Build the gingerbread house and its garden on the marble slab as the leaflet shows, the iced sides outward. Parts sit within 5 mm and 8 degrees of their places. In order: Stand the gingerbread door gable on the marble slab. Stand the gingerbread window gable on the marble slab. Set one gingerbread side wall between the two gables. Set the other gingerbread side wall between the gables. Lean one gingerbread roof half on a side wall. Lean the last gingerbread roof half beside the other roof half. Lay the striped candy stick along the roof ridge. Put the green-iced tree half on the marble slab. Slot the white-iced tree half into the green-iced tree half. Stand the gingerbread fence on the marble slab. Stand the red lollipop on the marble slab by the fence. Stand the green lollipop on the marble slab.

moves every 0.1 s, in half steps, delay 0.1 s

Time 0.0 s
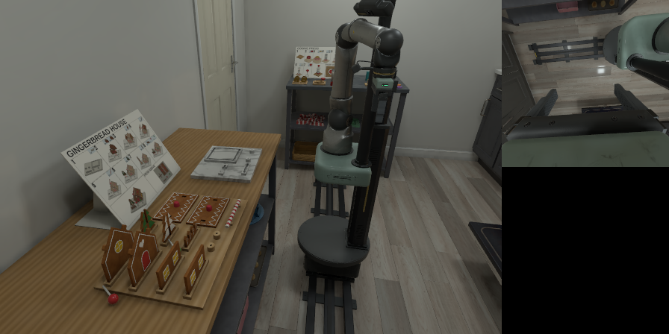C528 R604587500500600500523500597110e598531590

hold
R500496500
R500484500e500484500
R500468500e500466500
R500456500e500458500
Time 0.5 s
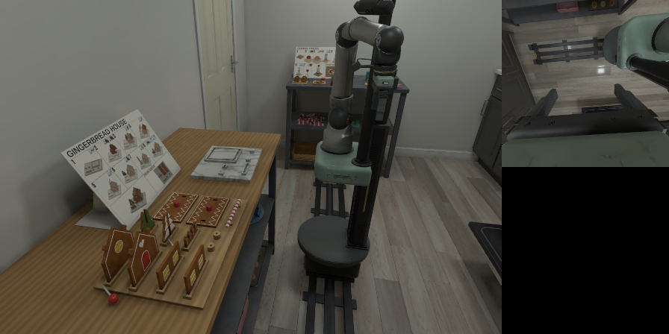C528 R604583500500600500523500597110e598527590

R500450500e500460500
R500454500e500460500
R500458500e500460500
R500462500e500460500
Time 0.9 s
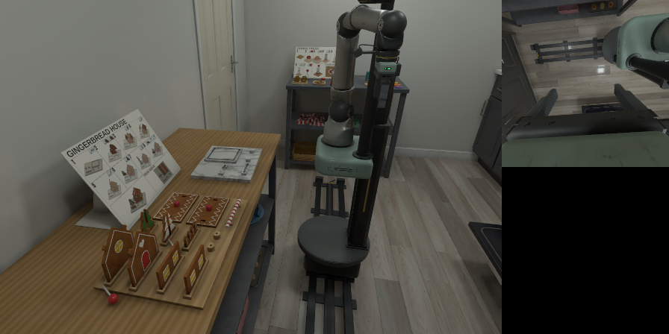C528 R604573500500600500523500597110e598518590

R500462500e500460500
R500462500e500460500
R500462500e500460500
R500468500e500460500
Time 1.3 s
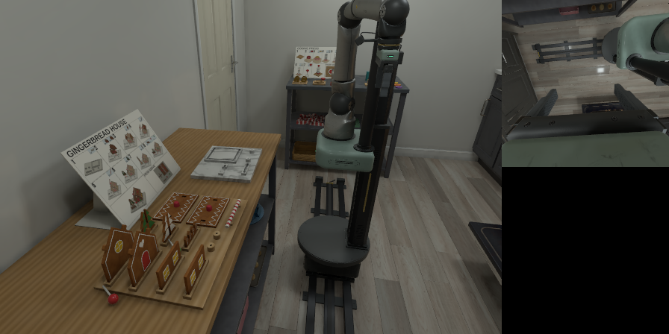C528 R604565500500600500523500597110e598512590

R500480500e500468500
hold
hold
hold
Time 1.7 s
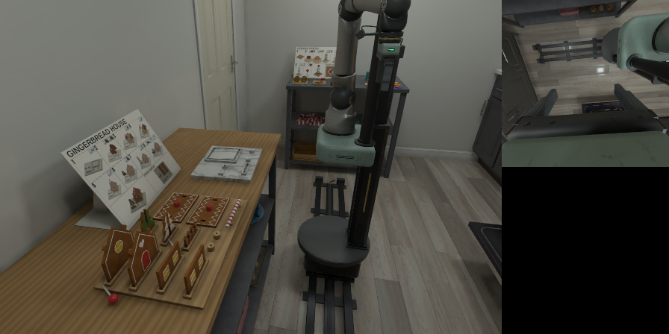C528 R604562500500600500523500597110e598505590

hold
hold
B500501500
B500506500
B500512500
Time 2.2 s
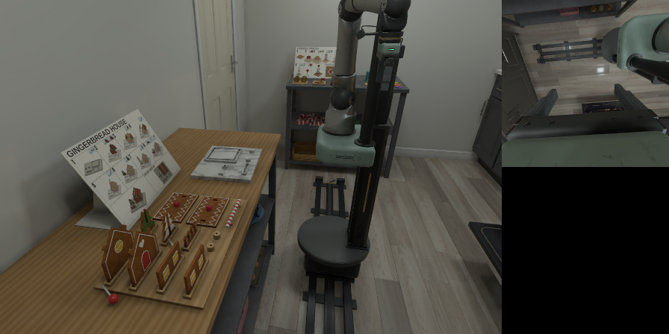C528 R604561500500600500523500597110e598505590

B500519500
B500526500
B500533500
B500539501
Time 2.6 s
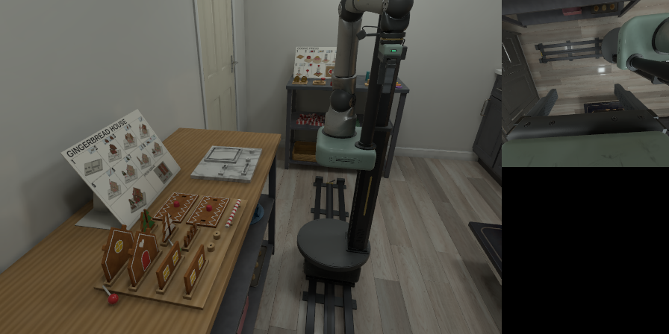C528 R602561490500600500523500597110e596505583

B500544501
B500549500
B500553500
B500558501
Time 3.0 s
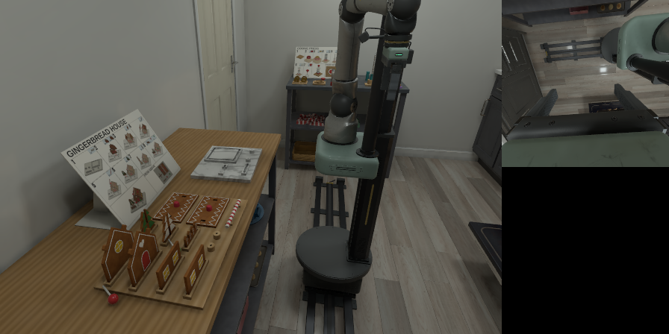C528 R597561470500600500522500597110e592505564

B500562501
B500564500
B500567500
B500569501
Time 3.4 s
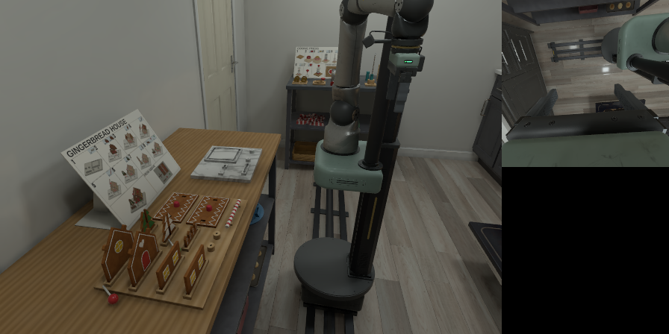C528 R591561443500600500522500597110e586505537

B500570501
B500571500
B500571500
B500570501
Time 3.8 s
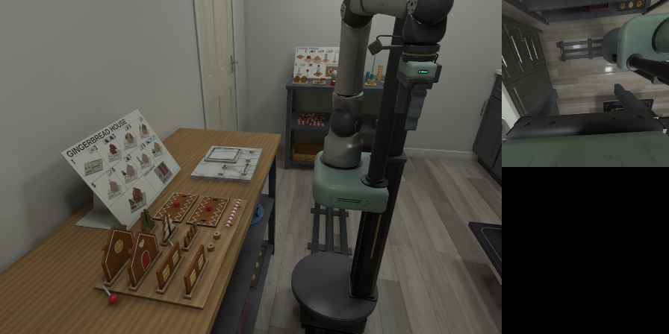C528 R583562408500600500522500598110e577505499

B500568501
B500566501
B500563500
B501560500
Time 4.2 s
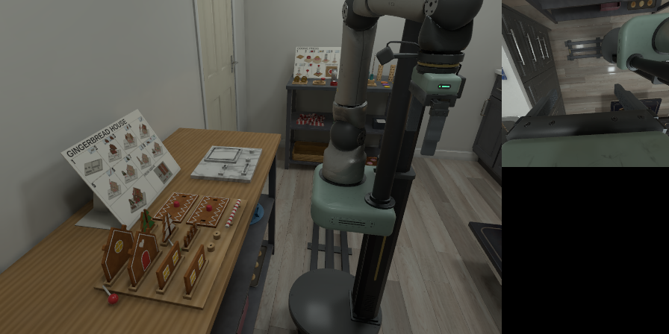C528 R578561383500600500522500598110e572505477

B501556500
B500552501
B500547501
B500542500
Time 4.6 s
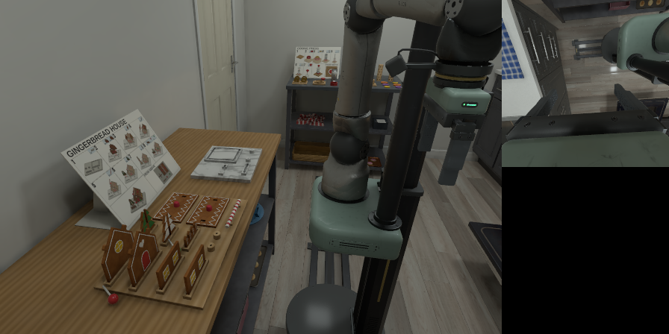C528 R572562357500600500522500598110e565505447

B500536500
B500530500
B500523500
B500517500
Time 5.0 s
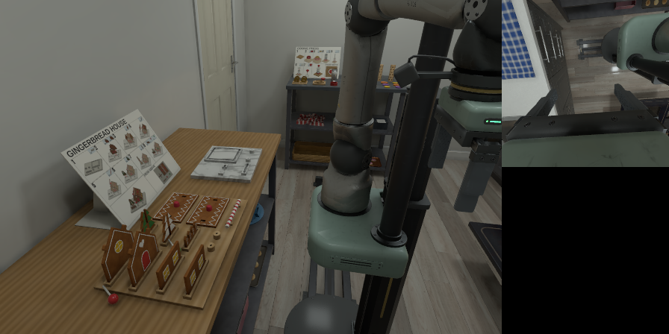C528 R569562343500600500522500598110e562505434

B500510500
hold
hold
hold
